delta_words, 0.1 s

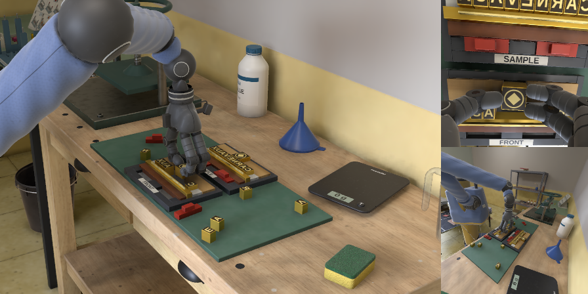R -82 706 1410, 3 100 -3, 54 -5 -84, 30, tips 0 -28 158, 15 25 160, -15 25 160. Base. Camera 1626, 0 42 91, 100 -1 0

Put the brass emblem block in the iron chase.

R right 3 down 5 tipaway 2 tipleft 2 close 15t500510495i500491497m500492497 B500500501
